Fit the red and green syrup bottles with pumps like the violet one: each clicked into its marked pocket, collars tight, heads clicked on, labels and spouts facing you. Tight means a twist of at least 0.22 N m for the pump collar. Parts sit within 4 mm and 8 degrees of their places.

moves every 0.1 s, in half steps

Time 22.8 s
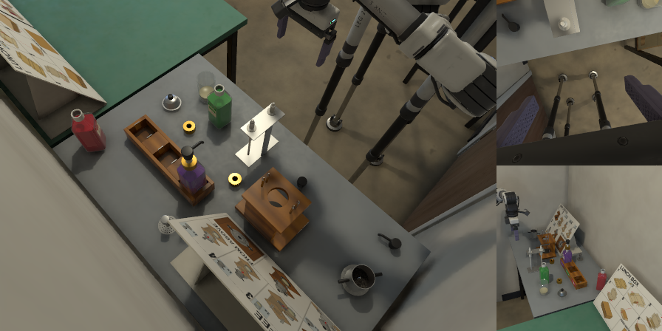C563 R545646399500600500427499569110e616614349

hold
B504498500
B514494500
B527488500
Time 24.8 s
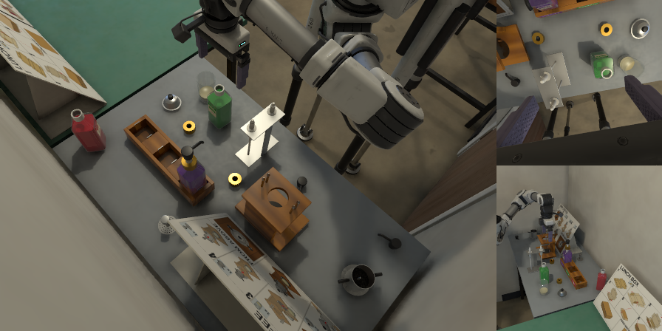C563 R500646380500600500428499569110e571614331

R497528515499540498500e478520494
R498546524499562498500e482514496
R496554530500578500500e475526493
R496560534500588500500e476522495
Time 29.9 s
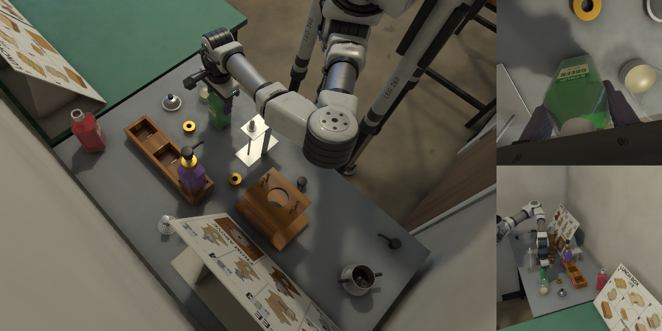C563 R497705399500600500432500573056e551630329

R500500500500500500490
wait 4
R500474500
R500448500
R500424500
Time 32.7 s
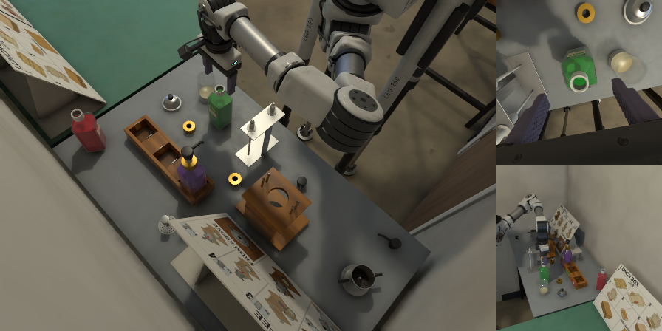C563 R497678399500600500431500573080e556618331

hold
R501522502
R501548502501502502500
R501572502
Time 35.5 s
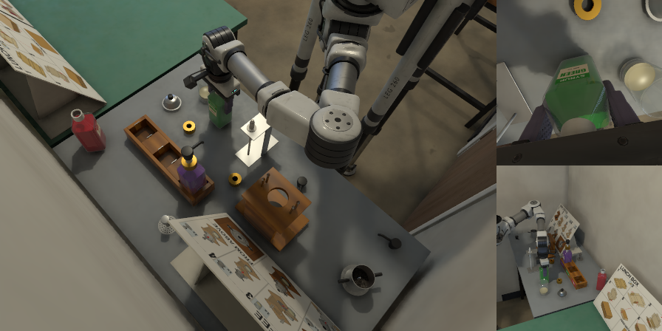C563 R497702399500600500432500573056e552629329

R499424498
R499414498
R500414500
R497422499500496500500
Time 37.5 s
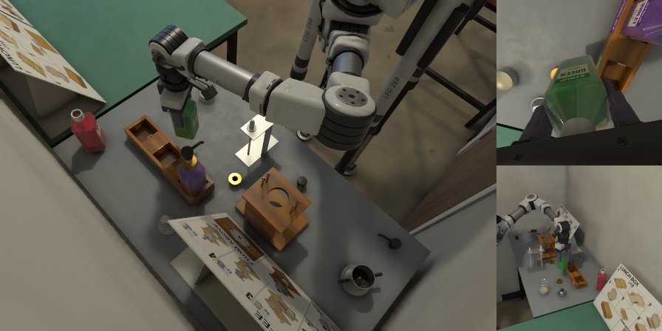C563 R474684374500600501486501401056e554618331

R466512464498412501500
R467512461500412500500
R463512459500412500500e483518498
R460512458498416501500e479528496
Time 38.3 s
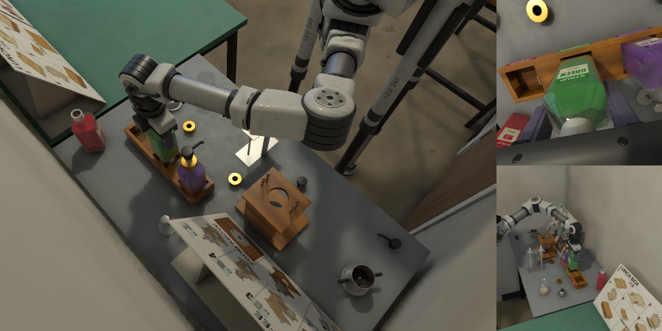C563 R462690361500600500570500428056e547620332

hold
hold
hold
R502518499500498500500
R502540499500496500500
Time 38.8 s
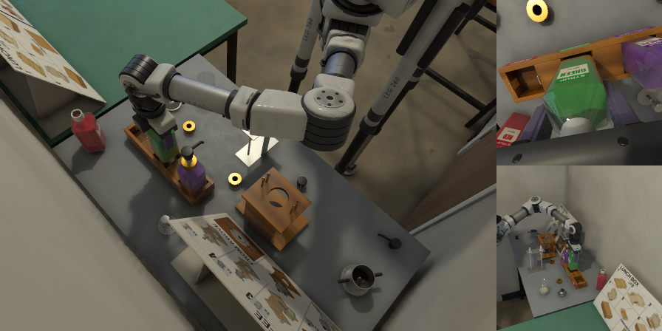C563 R462691361500600500570500429056e547621332

R503548501
R503544501
R501534502
R501528502
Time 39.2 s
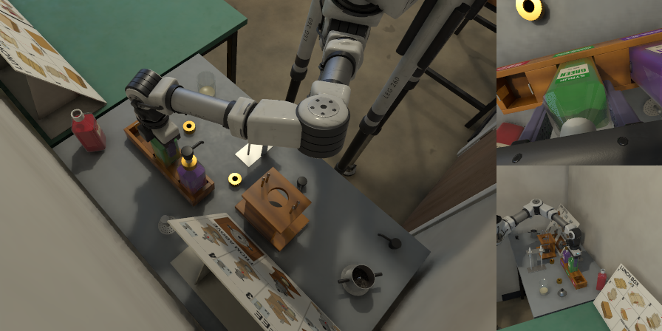C563 R462700360500600500571500430056e546625331

R501522502
R500520500
R501524502
R501532502
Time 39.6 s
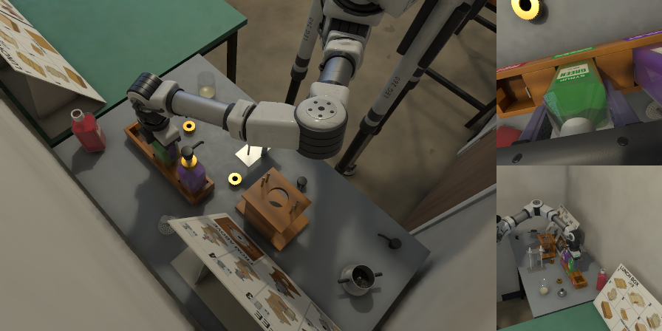C563 R462703360500600499571500430056e545627331

R502532503
hold
hold
R502522503
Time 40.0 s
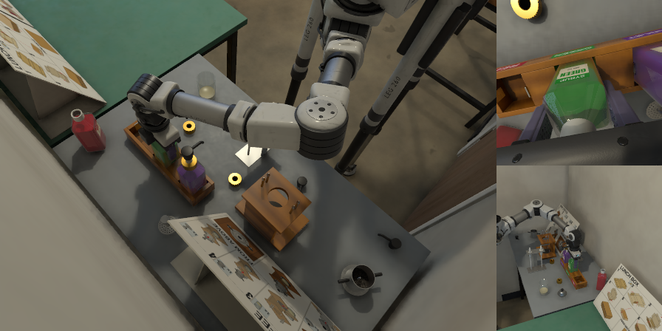C563 R462703360499600500571500430056e545627331

R502512503
R502502503
R502494503
R502492503
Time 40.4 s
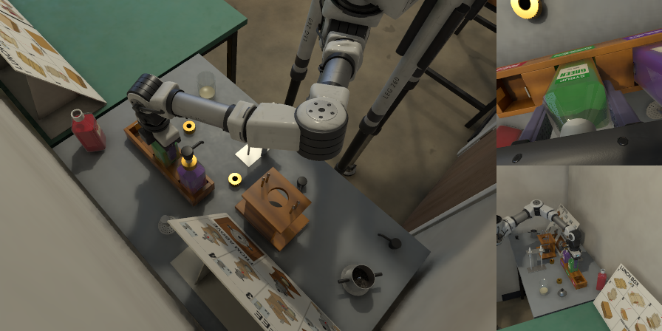C563 R462703360499600500571500430056e546626331

hold
hold
R502496503500500500516
R502498503
R502500503
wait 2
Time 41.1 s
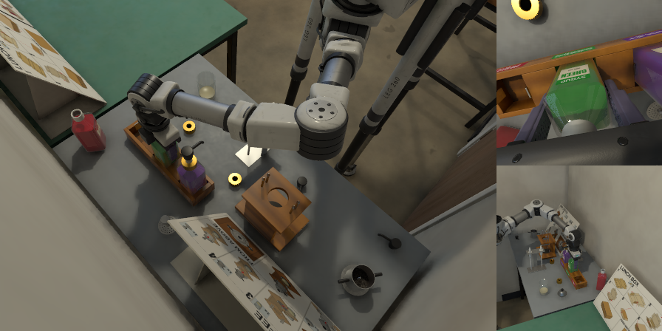C563 R462703361499600500571500430070e546626331

hold
hold
hold
R500474500
R500444500
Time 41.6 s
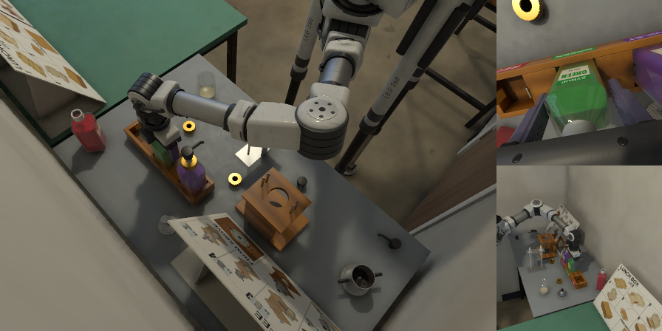C563 R462701361499600500571500430072e546626331

R500422500
R499416498499502498508
R494426497501518497500
R488444495502540499500
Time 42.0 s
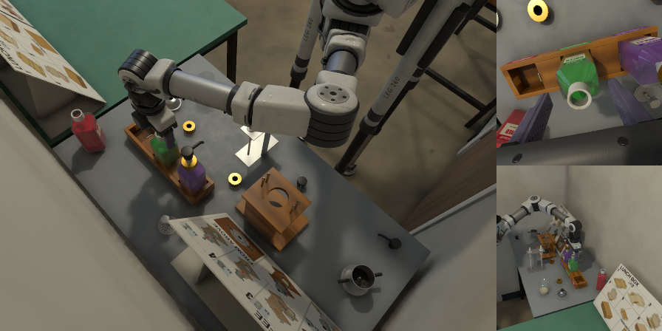C563 R462685360500600500568500426072e547618333

R482462492500562500500
R476472490500578500500
R471478493500586500500
R469486497500588500500
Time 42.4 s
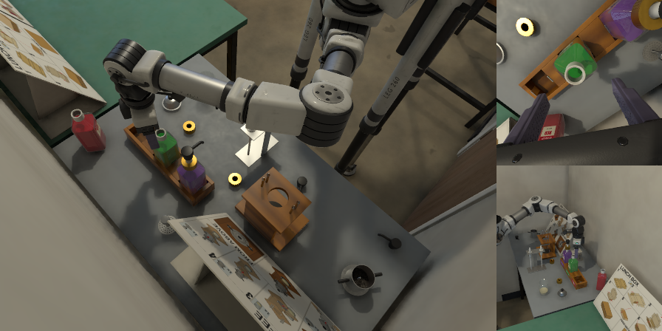C563 R457678359500600500523500403080e544619334

R466490501499588498500
R464494504499590498500
R461496508500590500500
R460496511500588500500
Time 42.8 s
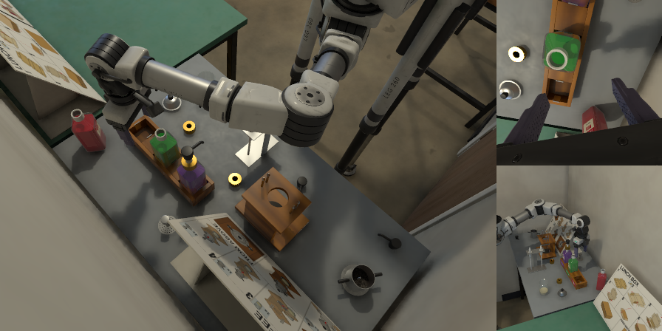C563 R450677359500600500460500408080e536623336

R460496511500588500500
R458498515500588500500
R458500515500588500500
R456500516500588500500
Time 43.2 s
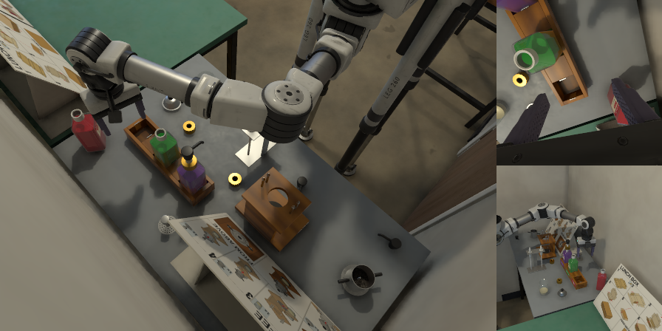C563 R441676362500600500414500449080e528626339

R455500514500588500500
R453502515498588501500
R454502517498588501500
R452502518500588500500
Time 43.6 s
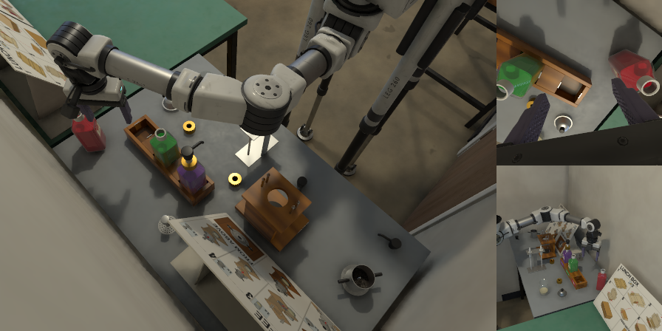C563 R432676365500600500400500510080e519628345

R452500518500588500500
R450502517500588500500
R449502519500588500500
R447502520498588501500
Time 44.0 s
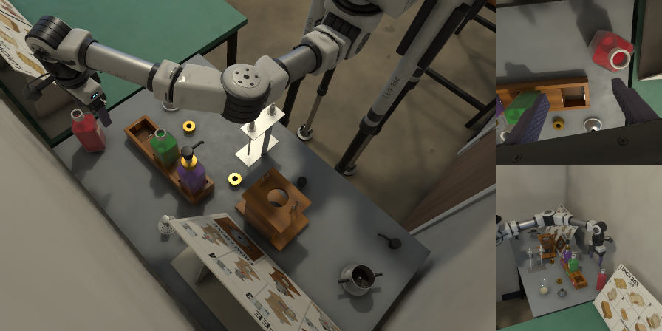C563 R422677369500600501425500566080e510630353

R445500520498586501500
R442500519498580501500
R446502519500564500500
R454502517498544501500
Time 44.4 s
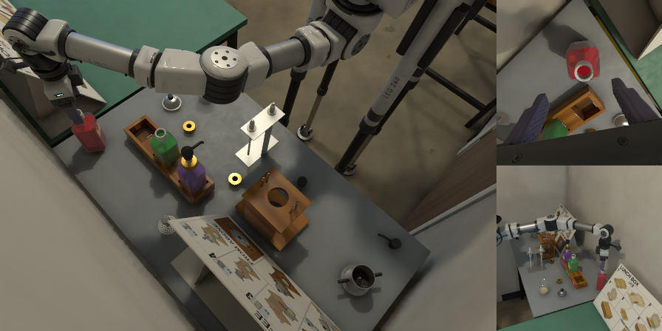C563 R411677373500600501471499596080e499631365

R473502508498522501500
R490500503
hold
hold
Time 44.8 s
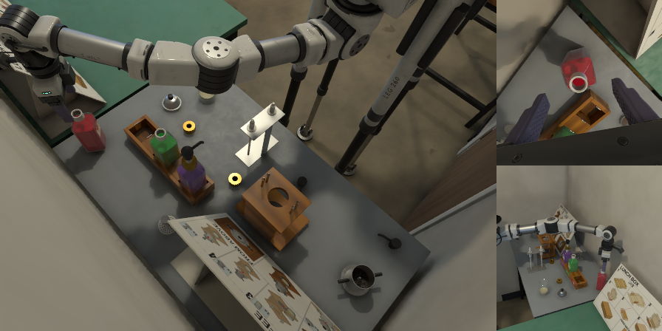C563 R407677374500600500481500598080e496631370

R503522501500496500500
R504548500500494500500
R505576497
R504588495500496500500
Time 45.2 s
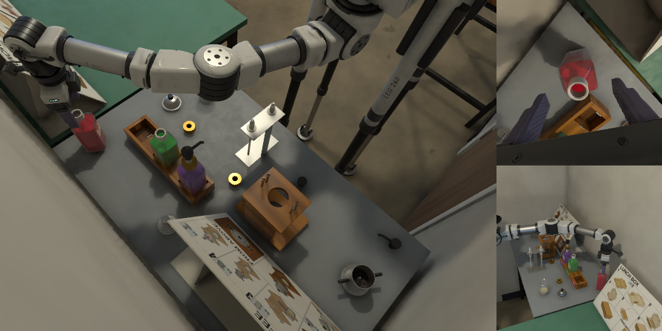C563 R408686374500600500478500598080e497635367

R503590498
R501578502
R500558500
R500540500
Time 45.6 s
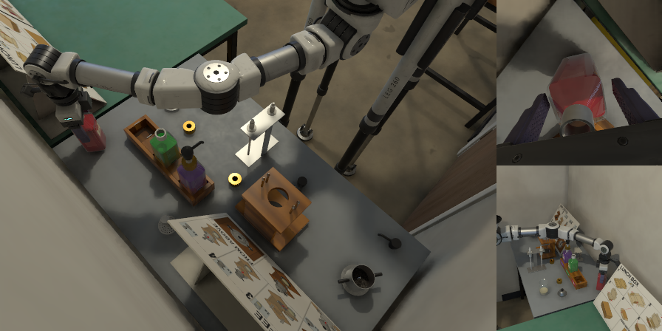C563 R408702374500600500477500597080e498643366

R500522500
hold
hold
R500498500500500500460
R500498500500500500460
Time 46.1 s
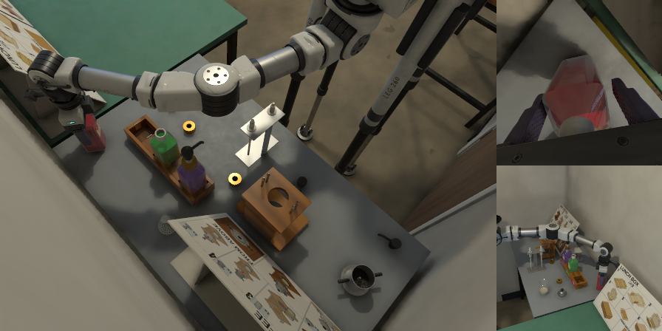C563 R408705374500600500477500597080e498645365

R500500500500500500460
R500500500
R500500500500500500460
R500500500500500500490
R500500500500500500490
R500500500500500500490
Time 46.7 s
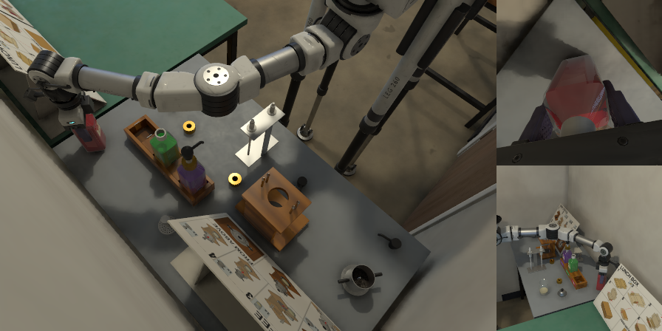C563 R408705374500600500477500597056e498645365

hold
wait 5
R500474500
R500446500
R500418500
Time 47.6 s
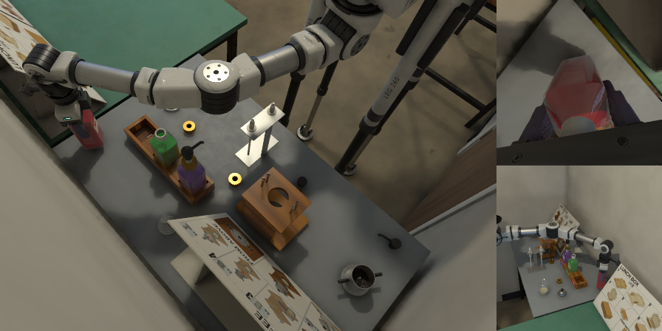C563 R408698374500600500477500597056e498642365

R500410500
R500406500
R504412500500498500500
R520436503500490500500
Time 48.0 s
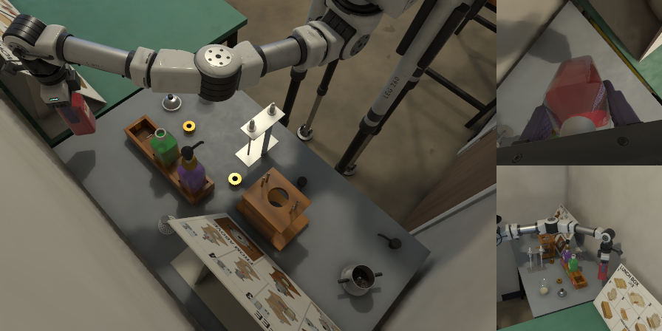C563 R409680374500600500476500597056e498633367

R541466507500478500500
R573502512500462500500
R598526516500450500500
R616542519502444499500
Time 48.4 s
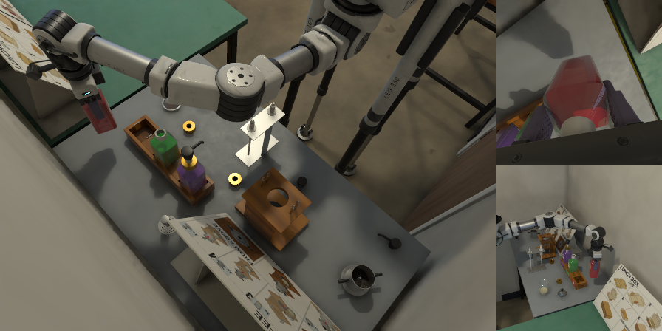C563 R424682376499600499450501586056e508632354

R616544522503446501500e582522422
R595538518502458499500
R569526512502474499500
R536514507
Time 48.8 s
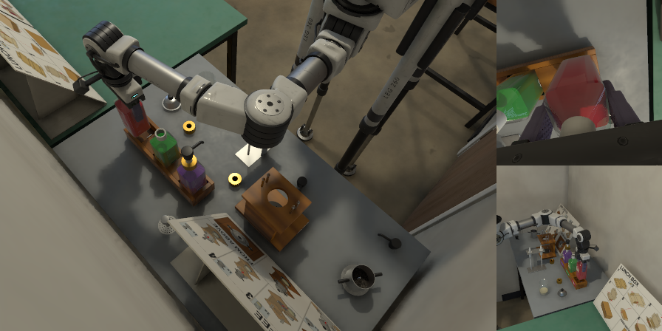C563 R442689380499600499429500571056e522635341

R514504504502496499500
hold
hold
R501520502
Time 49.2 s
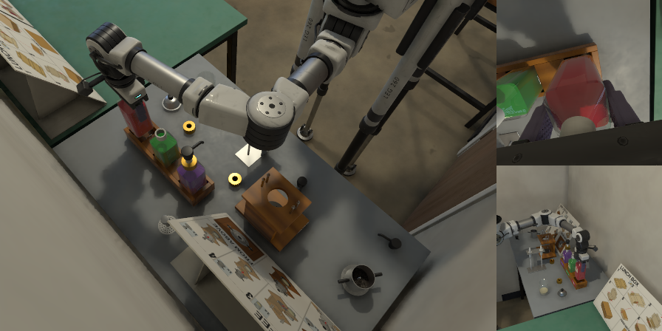C563 R443689380500600500429500570056e523635340

R503542501
R503554501500498500500
R502548499
R500540500
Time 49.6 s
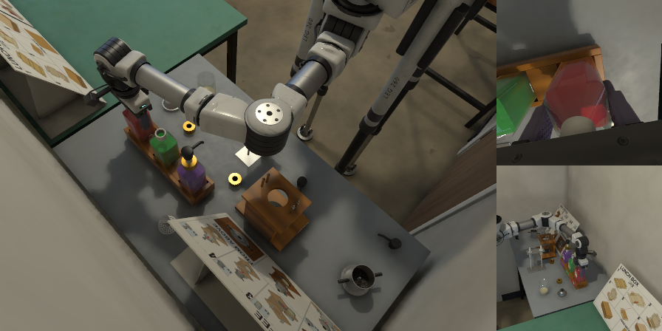C563 R443700380500600500428500569056e523640340

R500530500
R501524502
R500522500
R500532500
